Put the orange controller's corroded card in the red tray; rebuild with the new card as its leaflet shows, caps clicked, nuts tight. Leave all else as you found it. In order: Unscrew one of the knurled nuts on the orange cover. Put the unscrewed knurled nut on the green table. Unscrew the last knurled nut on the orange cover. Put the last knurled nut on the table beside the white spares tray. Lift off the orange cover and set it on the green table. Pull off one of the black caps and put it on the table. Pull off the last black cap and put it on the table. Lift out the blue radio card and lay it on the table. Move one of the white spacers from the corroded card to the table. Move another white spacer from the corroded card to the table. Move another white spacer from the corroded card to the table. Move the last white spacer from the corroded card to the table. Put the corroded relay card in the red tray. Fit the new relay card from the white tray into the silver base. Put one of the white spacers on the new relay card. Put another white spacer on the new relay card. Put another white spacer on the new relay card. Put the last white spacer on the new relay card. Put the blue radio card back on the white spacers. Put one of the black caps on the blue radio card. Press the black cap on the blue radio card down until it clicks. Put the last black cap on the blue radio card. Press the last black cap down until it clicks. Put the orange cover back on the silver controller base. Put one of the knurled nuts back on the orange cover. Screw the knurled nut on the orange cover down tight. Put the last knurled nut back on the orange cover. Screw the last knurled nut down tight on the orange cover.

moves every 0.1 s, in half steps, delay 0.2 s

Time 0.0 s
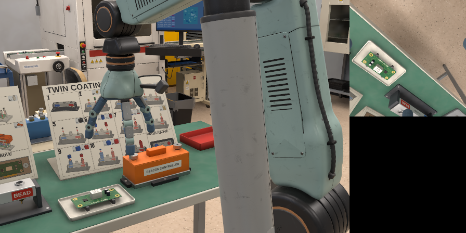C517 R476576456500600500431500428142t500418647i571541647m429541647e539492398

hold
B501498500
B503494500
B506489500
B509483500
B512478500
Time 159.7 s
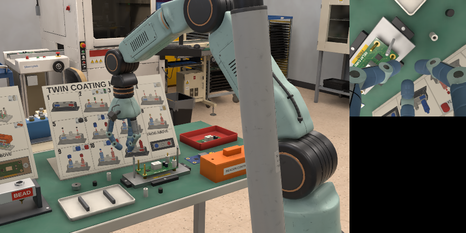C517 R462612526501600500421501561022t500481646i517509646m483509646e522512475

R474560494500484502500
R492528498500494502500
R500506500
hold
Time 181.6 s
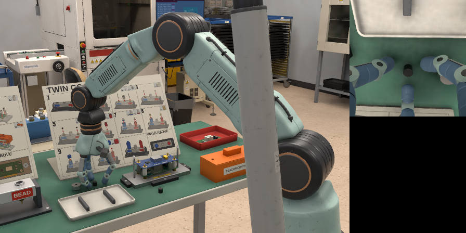C517 R445632516500600500400500497039t500472647i524513647m476514647e508524476

hold
Rt500507500i495497500m506497500
Rt500513500i490494500m511494500
Rt500513500i489494500m511494500
Rt500507500i489494500m510494500
Rt500506499i495497499m505497499
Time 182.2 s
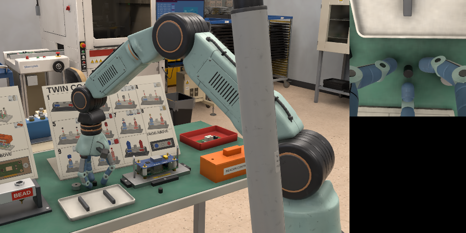C517 R445632516500600500400500497024t500481647i518510647m483510647e508524476

Rt500503499i498499499
R500498500t500506498i495497497m505497497
R500490500t500507496i491495495m509495495
R504474500t500507497
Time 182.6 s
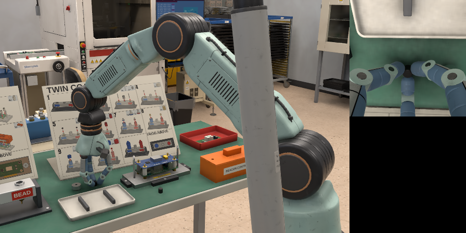C517 R445632516500600500400500497011t500487647i512507646m489507647e508524476

R518436502
R540404506m507495496
R570402508i493496496
R594418510
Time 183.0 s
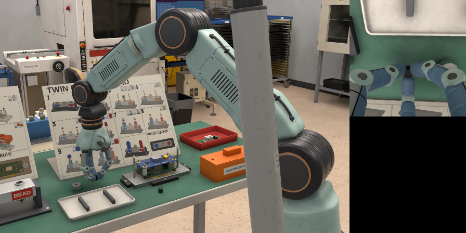C517 R448623516500600500400500496008t500488646i511506646m490507646e515516474

R610446513
R616474515
R598522512
R570560508
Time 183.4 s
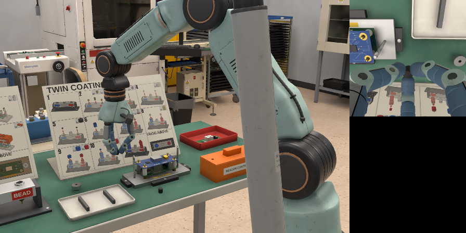C517 R469607519499600500400499497008t500488647i511506646m490506646e531504468

R536550504
R512520502
hold
R500500500
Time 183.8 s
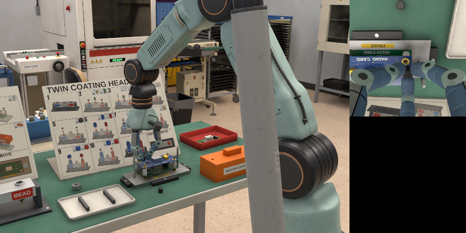C517 R482615520500600500400500497008t500488647i511506646m490506646e533503469

hold
hold
R500504500
R500508500
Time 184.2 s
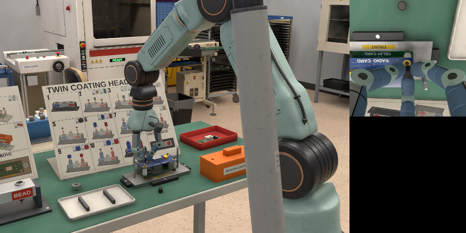C517 R482616520500600500400500497008t500488647i511506646m490506646e533503469

R500512500i493497497m508496496
R500514500
R500510500
R500506500
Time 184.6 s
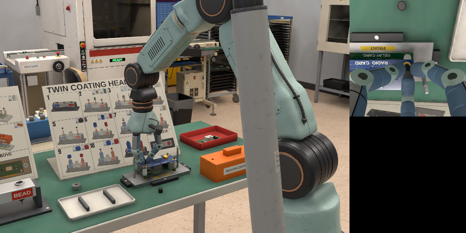C517 R482618520500600500400500497008t500488647i511506646m490507646e532504470

hold
hold
hold
hold
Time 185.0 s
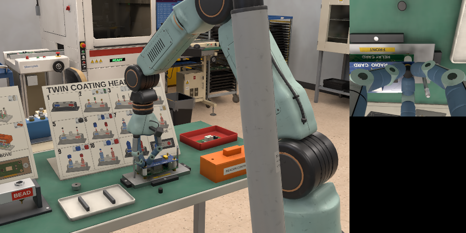C517 R482619520500600500400500497008t500488647i511506646m490506646e532504470

Rt500503498i496498498m504498498
Rt500499500i499500500m501500500
Rt500498500i502501500m498501500
R500500500t500497500i503502500m497502500
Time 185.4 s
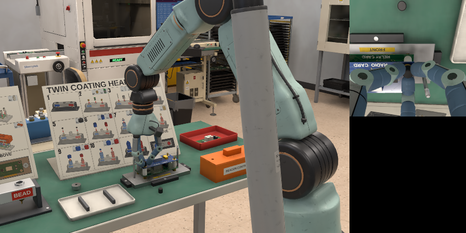C517 R482619520500600500400500497009t500487647i511506646m490507646e532504470

hold
Ri501501500
Rt500498500i501500500
Rm499500500
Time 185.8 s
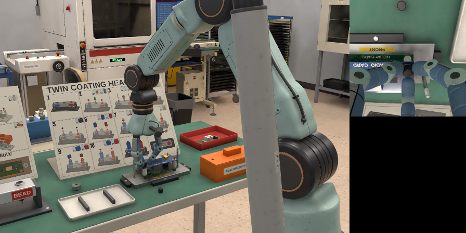C517 R482619520500600500400500497016t500484647i514508646m487508646e532504470

R500492500t500499500i501500500
R500480502
R500478502m499500500
R500488500
hold
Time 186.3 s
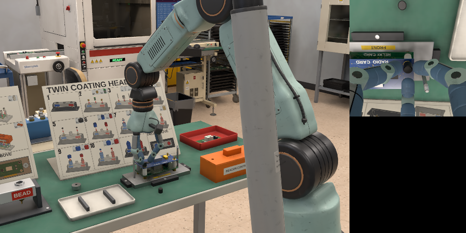C517 R482615521500600500400500497017t500483647i515508646m486508646e533504469

R500500500
hold
Rt500505500i496498500m504498500
hold
Rt500505500i496498500m504498500
Rt500505500i496498500m504498500
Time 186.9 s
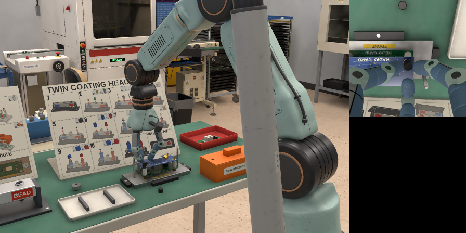C517 R482615521500600500400500497014t500486647i513507647m487508646e533503469

Rt500505500i496498500m504498500
Rt500505500i496498500m504497500
Rt500505500i496497500m504497500
Ri495497500m504497500
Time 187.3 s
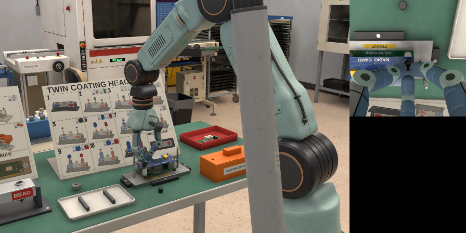C517 R482615521500600500400500497003t500492647i509505647m491505647e533503469

R500504500t500504498i496497498m504497498
R502508500t500506497i494496496m506496496
R502512500i494496496m507496496
R500514500m506496497
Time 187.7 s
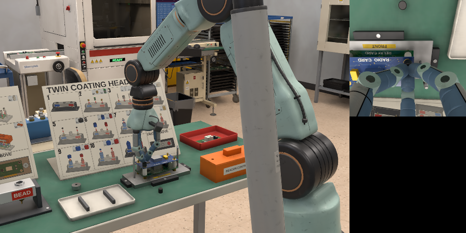C517 R482616520500600500400500497000t500493648i507504648m493504648e533504470

R500514500
R500512502t500511495i488493493m512493493
Rt500522486i475486481m526485480
Rt500531477i465480466m536479465
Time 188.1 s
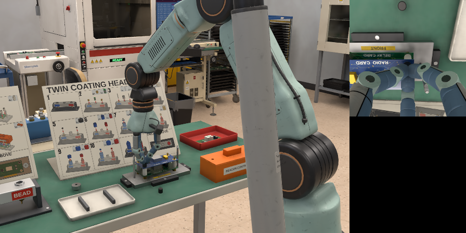C517 R482617520500600500400500497000t500494647i506504646m493504647e533504470

Rt500531476i464479465m537479463
hold
R500506500t500525481i471482473m531481471
R500498500t500509492i488492489m514491488
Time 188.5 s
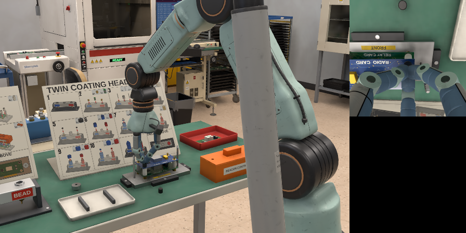C517 R482617521500600500400500497000t500495647i505503646m494504647e532504470

R500496500t500491499i506503499m495502498
Rt500487500i511506501m490505500
hold
R500502500t500494501
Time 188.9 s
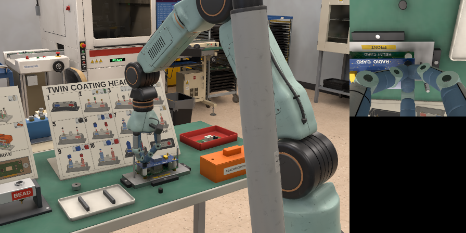C517 R482617521500600500400500497001t500491645i507504644m493504645e533504470

R500508500
R500514500i501500500
R500512500
R500508500
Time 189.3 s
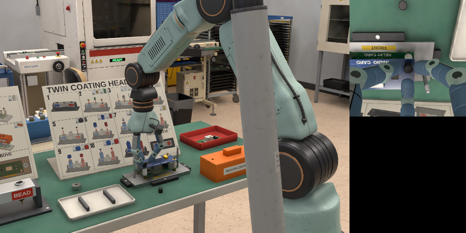C517 R482618521500600500400500497020t500482646i516509646m485509647e532504470

R500506500
hold
hold
Rt500502500i498499500m502499500
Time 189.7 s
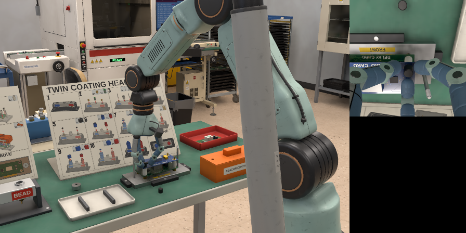C517 R482619521500600500400500497020t500482646i516509646m484509647e532505471

Rt500505500i496498500m504498500
Rm504498500
Rt500505500i496498500m505497500
Rt500505500i496498500m505497500
Rt500501500i500501500m505497500
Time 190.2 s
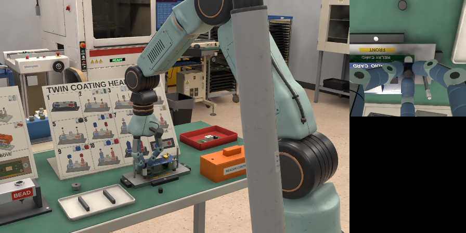C517 R482619521500600500400500497012t500486647i513507647m488507647e532505471

R500500500t500501499i498499499m502499499
R500498500m502499498
R500496500t500502499
R500496500
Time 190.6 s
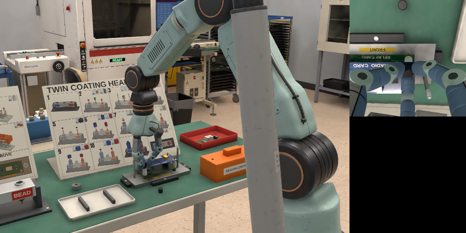C517 R482619521500600500400500497010t500487647i512507647m489506647e532505471

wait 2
Rt500501499i498499499m501499499
Rt500501500i499500500m501500500
Rt500498500i501501500m499501500
R500498500t500496500i503502500m497502500
Rt500493500i506503500m493504500
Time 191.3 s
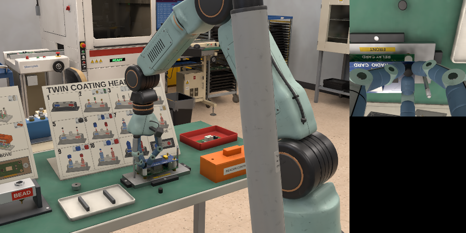C517 R482619521500600500400500497011t500487647i513508647m489507647e532505471

Ri504502500m494503500
Rt500497500
hold
R500496500
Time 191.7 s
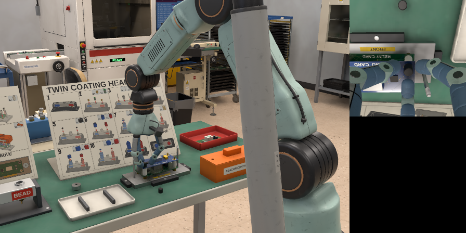C517 R482619521500600500400500497024t500480647i517510647m483510647e532504471

R500488500
R504476494500510500500
R516462478500538500500
R528464462500568500500
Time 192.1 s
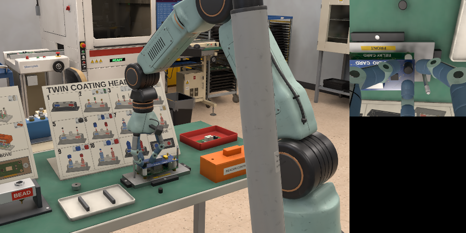C517 R482616520500600500400500499024t500480647i517510647m482510647e533503469

R538502452500592500500
R542542446500604500500
R540564448498598500500
R532560458498580500500
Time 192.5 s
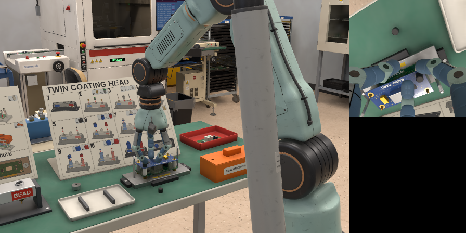C517 R490616510500600501420499559024t500480647i517510647m482510647e539499463

R518534478500544500500
R506510494
hold
R500500500
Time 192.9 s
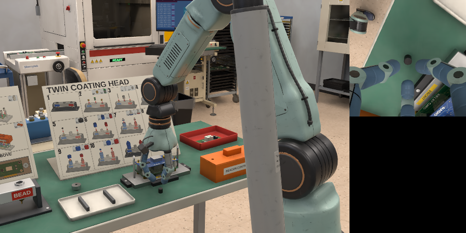C517 R494624505500600500447499585024t500480647i517510647m482510647e539499463

R500508500
R500528500
R498542500
R498536500
